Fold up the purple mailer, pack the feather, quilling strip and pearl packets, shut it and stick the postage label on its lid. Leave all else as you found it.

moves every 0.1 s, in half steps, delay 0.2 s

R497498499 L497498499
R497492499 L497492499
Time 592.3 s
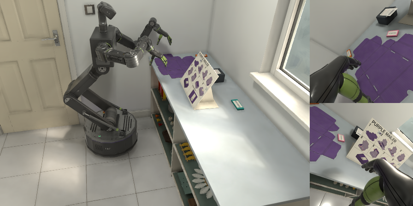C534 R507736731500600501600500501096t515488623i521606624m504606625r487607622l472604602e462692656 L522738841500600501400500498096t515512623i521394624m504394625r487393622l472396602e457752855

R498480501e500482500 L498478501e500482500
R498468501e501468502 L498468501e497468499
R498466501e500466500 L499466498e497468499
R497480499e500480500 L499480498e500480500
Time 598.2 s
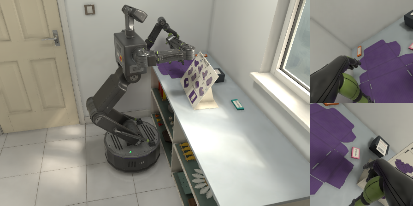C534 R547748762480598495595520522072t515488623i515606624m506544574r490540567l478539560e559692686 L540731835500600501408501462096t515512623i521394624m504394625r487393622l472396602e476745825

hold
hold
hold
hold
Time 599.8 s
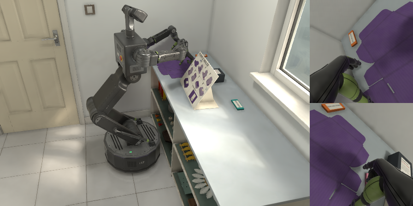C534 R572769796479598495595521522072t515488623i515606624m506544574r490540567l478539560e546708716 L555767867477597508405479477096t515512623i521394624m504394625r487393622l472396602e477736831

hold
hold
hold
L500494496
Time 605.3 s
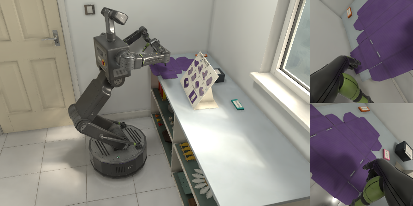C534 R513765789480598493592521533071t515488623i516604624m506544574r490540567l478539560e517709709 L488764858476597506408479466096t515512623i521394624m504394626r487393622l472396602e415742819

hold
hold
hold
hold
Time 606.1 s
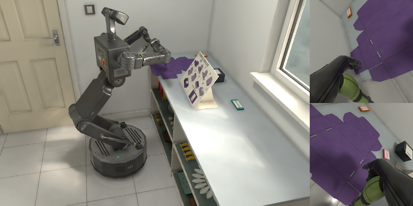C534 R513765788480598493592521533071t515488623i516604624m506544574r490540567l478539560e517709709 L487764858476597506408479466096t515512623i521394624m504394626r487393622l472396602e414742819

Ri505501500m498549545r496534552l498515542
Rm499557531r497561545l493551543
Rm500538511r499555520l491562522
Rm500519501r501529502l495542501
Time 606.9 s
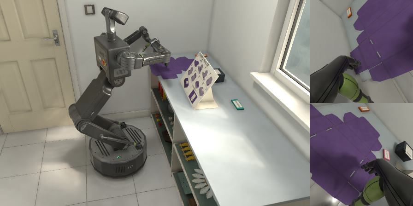C534 R513765788480598493592521534096t515488623i521604625m504605626r488602622l472598605e517709709 L487764858476597506408479466096t515512623i521394624m504394626r487393622l472396602e414742819

R499498498l500501500
hold
hold
hold
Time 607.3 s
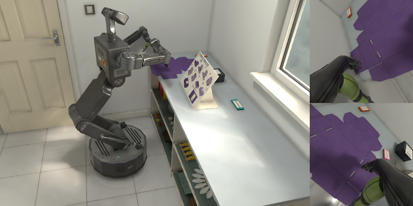C534 R513765789480598493592521533096t515488623i521604625m504606625r488607622l472603603e517711708 L487764858476597506408479466096t515512623i521394624m504394626r487393622l472396602e414742819

hold
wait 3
R488498495506496490500t500503501i500499500m500499500r500497500l500499501 L494498489501504488500t500497501i500504501r500503500l500502501
R478498496513492482500t500511503i500495502m500497501r500495500l500497502 L487498480499508478500t500491502i500509502m500502500r500505500l500503502
R473498496514492479500t500504501i500499500m500499500 L483498477499510473500t500497501i500505502m500501500
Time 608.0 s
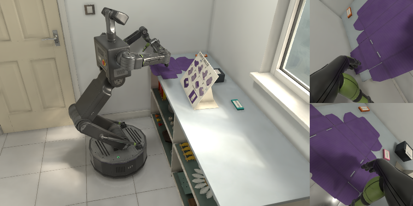C534 R513765789481598493592520534096t515488623i521604625m504606625r488607622l472604602e517711709 L487764858477597506408480466096t515512623i521394624m504394626r487393622l472396602e414742819

R475498495514492479500t500516503i500493501m500494500r500495500l500496502 L486496478500512475500t500486503i500510501m500506500r500505500l500503502
R475498495514492479500t500500499i500499499m500497499 L486498478500512475500t500499500i500501500m500504500r500503500
R475500495514492479500t500501499i500498499m500496500r500496500l500497501e496522497 L486500478499510473500t500499499i500501499m500504500r500505500l500503502
R473500496514492479500m500495500r500497500l500499500e492536498 L486500478499510473500t500502498m500504500r500503500l500503501
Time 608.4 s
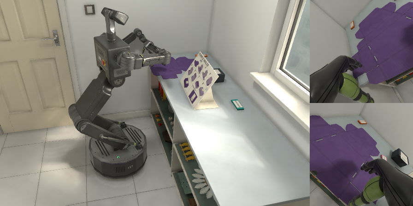C534 R508765789498600503591501541084t515500626i521596626m504602626r488600622l472600605e518711707 L485764854497600507403499474085t515502626i521406627m504398626r488400622l472400605e404748817

R474500498515492481500t500508501i500496501m500496500r500495500l500496502e490538499 L488500477500510475500t500499499i500502499m500504500r500505500l501504502
R474500498514492479500t500524501i500487502m500492500l500497502e488538499 L487500480500510475500t500497500i500503500m500504500r500503500l500502501
R475500495514492479500t500502500i500496500m500495500r500496500l500495502e487538500 L487500480498510476500t500495500i500505500m500505500r500505500l500502501
R473500496515492478500t500495499i500501499m500496500r500497500l500499501e486538499 L487500480498510476500m500505500r500503500
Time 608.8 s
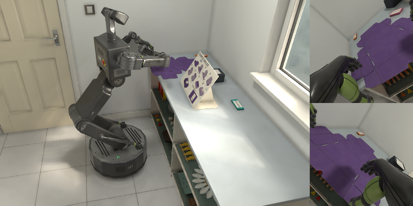C534 R503765789513598514587482545078t515503625i521594626m504596625r488595622l472597606e517717707 L483764849517598507403518482083t515502624i521405625m504403626r488405622l473405607e394754811

R475500495515492478500t500493499i500503499m500496500r500496500l500496501e486538496 L486500478499510473500t500495500i500504500m500505500r500505500l500504501
R475500495514492479500t500499499i500498499r500496500e483538498 L486500478499510473500i500503500m500505500l500503501
R476502497514492479500m500495500r500495500l501495502e483538498 L487500480500510475500t500492500i500504500m500502500r500505500l500504501
R476502497514492479500t500502500i500496500e482538496 L487500480500510475500t501477499i500512500m500505500
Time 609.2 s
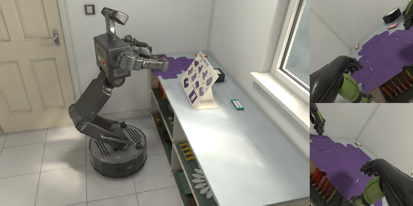C534 R498765789528593525580463547071t515505625i521591626m504590625r488590622l472592608e514726706 L480765845537593504408537489072t515496624i521411625m504409625r488410622l473409608e386759803

R475502495514492479500t500505500i500497500m500498500r500495500l500495501e480536497 L487502480500512475500t500496500i500505500m500505500r500505500l500504500
R473500496515492478500t501520499i500489500m500495499l500496500e479534495 L487502480500512475500m500505500r500503500l500503500
R476502497515492478500t500503500i500495500m500495500r500495500l500497499e479536495 L487502480499510473500t499505500i500501500m500506500r500505500l500504500
R476502497514492479500t500499500i500499500m500499500l500498499e480534493 L487502480499510473500i500502500r500503500
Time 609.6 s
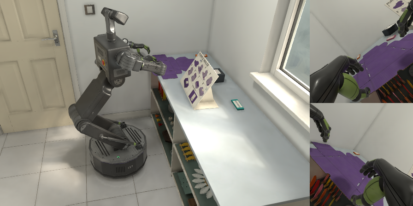C534 R493766789541584536569445547062t515509625i521585625m504586625r488585622l473586610e510734705 L478765841554584500416554497053t516484624i521419626m504415626r488416622l473414609e382764795

R476502497514492479500t500504499i500496500m500496500r500495500l500496500e479534491 L489502479500510475500t500496500i500504500m500505500r500505500l500505500
R476502497514492479500t500502500i500497500m500496500e481532490 L490500481500510475500t500491499i500505499m500502499
R477504494514492479500t500509499i500494500r500495500l500495500e480534488 L488502482500510475500t500496500i500505500m500505500r500504500l500504500
R478502496515492478500t499501500i500497500m500496500e480532488 L489504479500510475500t500496500i500503500m500502500r500503500l500503500
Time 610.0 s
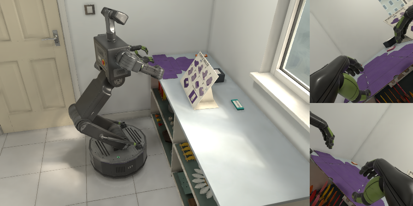C534 R488766789551572547556430545048t516517624i521579625m504581625r488579622l473582609e506741703 L476765837570572495429570503050t515485624i521421625m504421626r488421622l473419609e382768786

R480508497515492478500t500508499i500495500m500498500r500495500l500495500e478532485 L490510481499510473500t501486498i500508499m500506499r500505500l500505500
R492534498519496476500t501520495i500489498m500494499e467546477 L497536490497508470500t500498500i500502500m500501500
R504562498525498475500t500503500i500496500m500495500r500496500l500495500e455558472 L504562500495502466500t501488497i500507499m500505499r500505500l500505500
R509576500529500473500e443560474 L508576502494500463500t499503501i500501501m500504501l500503500
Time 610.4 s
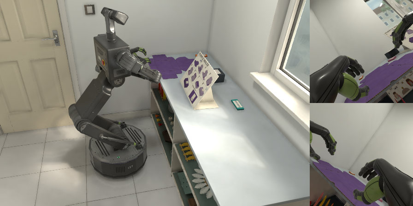C534 R484768789560556557540417539036t515523624i521573625m504576625r488574622l472576609e501749701 L474767833582556490445583508032t516474623i521429625m504426625r488426622l472424609e385772779

R507572501527500474500t499493503i500502501m500501501l500498500e434550483 L509574500494500464500t500495500i500503500m500502500
R502544499517498484500t500502500i500498500m500501500e455528492 L506544499498500479500t501485496i500508498m500504499
Rt500501500i500498500m500499500 Lt500504501i500499500m500501500
R501498497t500498500i500501500m500497500 L501498497
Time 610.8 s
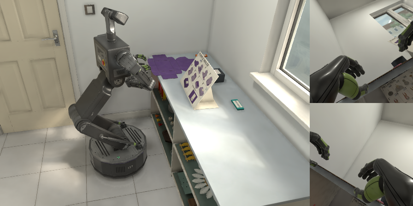C534 R486783790568532566523405523031t515525624i521570625m504573625r488571622l472572609e489761695 L476782833594531487469595504026t515471623i521432625m504429625r488429622l472427609e397775776

L500498496501500502500
hold
hold
Rt500499500
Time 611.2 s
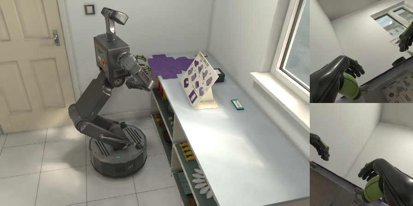C534 R486783789568531566522405522030t515525624i521570625m504570625r488571622l472572609e488762695 L476783833594531487470595504031t515476624i521430625m504430625r488429622l472427609e399774776

R502498499
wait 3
R514502506e496504497 L516502505
R529506512r500497500l500498500e493508492 L532508512t500499500r500502500l500502500
R534506509t501507499i500497499m500498499e494508489 L538506511t500493499i500502500m500501500
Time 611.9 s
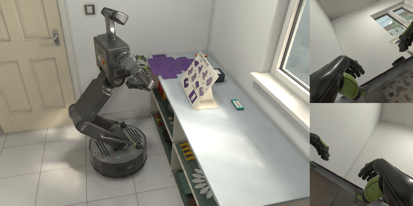C534 R487783790568531566522405522032t515524624i521570625m504570625r488571622l472572609e488762695 L477783833594531487469595504031t515476625i521430625m504430625r488429622l472427609e399774776

R535500506t500502500i500497500m500498500e499508489 L536500508t500498500m500502500l500502500
R534498504t501508498i500496499m500498499e500508491 L535498506t500493498i500503499
R531498504t500499501i500500501m500499501e499508489 L532498505t500501500i500499500m500499500
R519498501t500506499i500498500m500499500 L519496501t500502500i500500501m500501500
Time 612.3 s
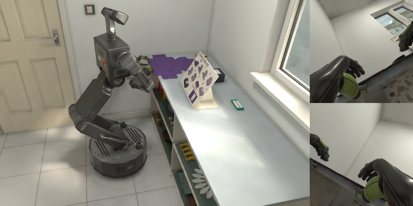C534 R495784792568531566522405522026t515527624i521568625m504568625r488568622l472571609e487763692 L485784836594531487470595504026t515473624i521432625m504431625r488431622l472430609e404773780

R506498499t499496501i500502500m500501500 Li500500501m500501500
Ri500501500m499500500
Rt500502501i500496500m500496500r500495500l500495500 Lt500497501i500506500m500505500r500505500l500505500
R499498498t500504500i500496500 Li500506500
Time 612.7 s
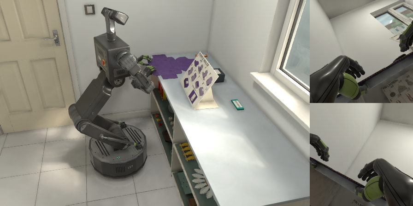C534 R498785793568531566522405522024t515529624i521567625m504568625r488568622l472571609e487764691 L488784836594531487469595504026t515473624i521432626m504432625r488431622l472430609e407772782

Rt500505500i500495500m500495500r500495500l500495500 Lt500496500i500506500m500505500r500505500l500505500
Rt500504500i500496500m500495500r500495500l500495500 Lt500495500i500507500m500505500r500505500l500505500
Rt500504500i500496500m500495500r500495500l500495500 Lt500495500i500506500m500505500r500505500l500505500
Rt500504500i500495500m500495500r500495500l500495500 Lt500495500i500507500m500505500r500505500l500505500
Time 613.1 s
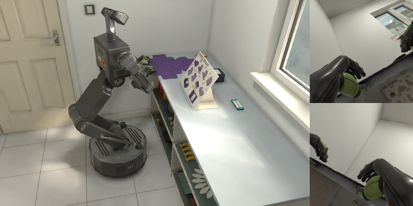C534 R498785793568531566522405522016t515532624i521563625m504563625r488563622l472565609e487764691 L488784836594531487469595504017t515470625i521439626m504438625r488437622l472435609e407772782

Rt500504500i500496500m500495500r500495500l500495500 Lt500495500i500507500m500505500r500505500l501505500
Rt500505500i500495500m500495500r500495500l501495500 Lt500495500m500505500r500505500l501505500
Rt500500499i500495500m500495500r500494500l501495500 Lt500495500m500505500r500505500l500505500
Rt500499500i500495500m500495500l500495500 Lt500495498i500506498m500501499r500509500l500508500
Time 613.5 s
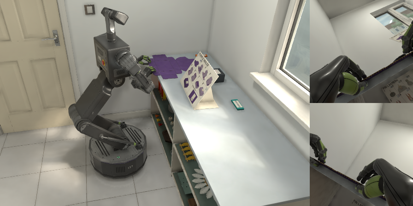C534 R498785793568531566522405522006t515536625i521557625m504556625r488556622l472558609e487764691 L488784836594531487469595504004t515464625i521446626m504444625r488443622l472442609e407772782

Rt500502500i500499500m500500499r500496500l500495500 Lt501485494i499512496m500502498
Rt501514496i500496498m500499498l500497500 Lt503475488i498516493m500505496r500504498
Rt503524491i499491495m500496497r500496498 Lt503471486i498517492m501506497r501506497
Rt503529487i499487494m500494497r501494497 Lt503472487i499518492
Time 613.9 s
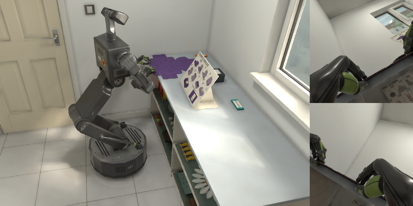C534 R498785793568531566522405522002t515536625i521553625m504553625r488551622l472552609e487764691 L488784836594531487470595504000t515462624i521449626m504447624r487449623l472450609e407772782

Rt503527488 Lt504473488r501505498
Rm501494497 Lr501506497
R499494498 L499496498
R499472498e498506488 L499474498499502503500
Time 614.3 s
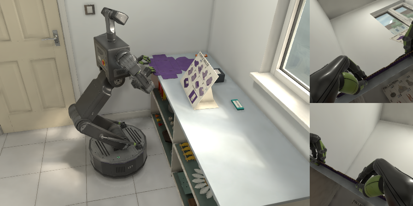C534 R498785793568531566522405522000t515539624i521552625m504552624r488551622l472551609e487764691 L488784837594530487470595504000t516461624i522449626m505448624r487449622l472451609e407772782

R501448497500502504500e504508478 L501450497498502505500
R501438497499502507500 L501438497499500507500
R499436498499500507500 L498436496499500507500
R499436498498500505500 L499434498498500505500
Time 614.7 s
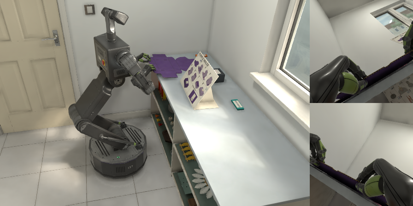C534 R498777793568533566524405522000t516540624i521552625m505552624r488550622l472551609e488765688 L489777837593533486467594504000t516461624i523449626m505449624r487450622l473451609e406773781

R501438497498500505500 L501436497498500505500
R501438497500500504500 L501436497498500505500
R501438497500500504500e514488506 L501436497500500504500
R502438499499500507500e514488509 L499436498500500504500
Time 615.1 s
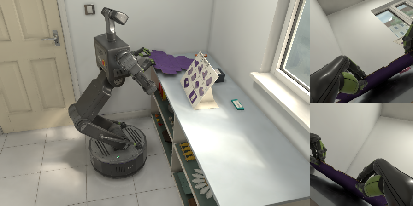C534 R498764793566537566529407523000t516540624i521553625m505552624r488549622l472551609e491764686 L488763836592538486462593503000t516461624i523449626m505449624r487451622l473451609e402773781

R502438499499500507500e510490510 L499436498498500505500
R499436498498500505500t502525488i499486493e508490511 L501436497498500505500
R499436498498500505500e515482519 L501436497500500504500
R501438497500502504500e516480521 L501436497498500505500
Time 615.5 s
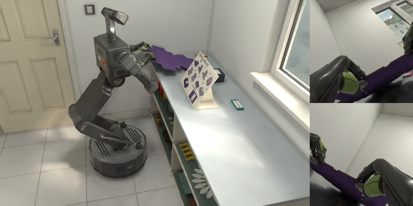C534 R498751793564540565533409524000t516540624i521553625m505552624r488549622l472551609e494762687 L488750836590541486458591502000t516461624i523448626m505449624r487451622l473451609e399772784

R501438497500502504500e512480523 L501438497498500505500
R499438498498500505500e523468526 L498438496500500504500
R499438498498500505500t501524489i498484493r500497498e536452533 L498436496498500505500
R501438497498500505500e540442537 L501436497498500505500t501474488i496519491r502505498
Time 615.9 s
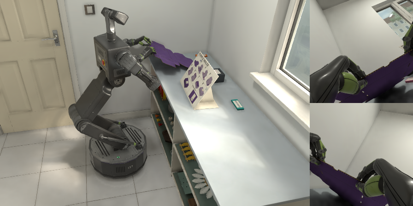C534 R498737793563543565537410524000t516541624i522554625m505552624r488549621l472551609e497758691 L489737837588545485455589501000t517461624i523448626m505449624r487451621l473451609e397769790

R501442497498500505500e537442535 L501440497500500504500
R499464498e521462523 L500462496
hold
L500496496500500500500
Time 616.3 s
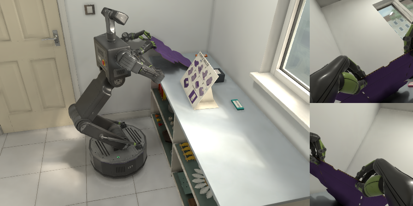C534 R498725793561546564540412525000t518540624i526554625m505551624r488548620l472551609e506746698 L488724837586549485451587501000t516461624i523448626m505449624r488451622l473451609e396764798

Rt498525488i493483492m500496498r500499500
hold
hold
B494500500
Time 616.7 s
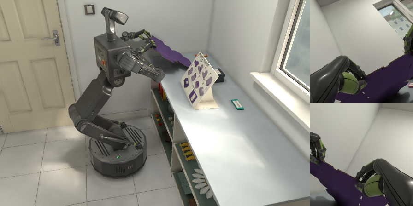C534 R498724793561547564541412525000t518540624i527553625m505551623r488548621l472551609e506745699 L488724837586549485451587500000t516461624i523449626m505449624r488451622l473451609e396764799

Lm499503499 B482499500
Ri493482491r501498499 B470499500
B459498500
B450498500
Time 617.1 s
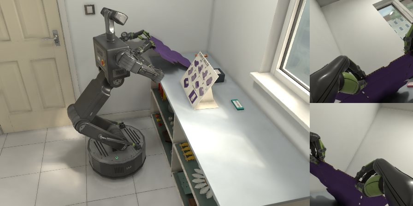C534 R495725791561547564541412525000t518540624i526553625m505551623r488548621l472551609e504745697 L485724835586549485450587500000t516461624i523449626m504449624r488451622l473451609e393764797

R498498496i501485493m500495498 B443498500
B439498500
B437497499
B438497499
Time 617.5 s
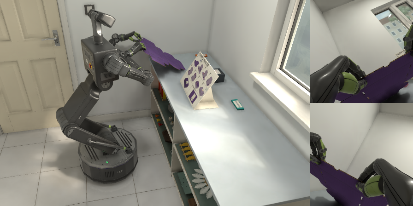C534 R474724778561546564540412525000t516541624i518553625m504551624r488548621l472551609e486745686 L465724822586549485451587500000t517461624i523448626m504449624r488451622l472451609e375764786

Rt499524489i500484492m500495497r500499499 B441498500
B446498500
B454498500
B464499500
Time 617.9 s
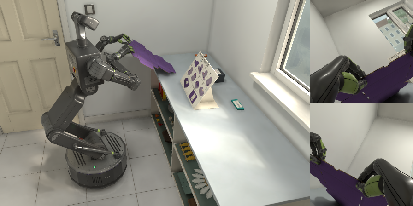C534 R451724763561546564540412525000t516541624i517553624m504551624r488548621l472551609e463745672 L442724807586549485451587501000t517461624i523448626m504449624r488451622l473451609e352764772

B476499500
B488499500
B496499500
B499496500
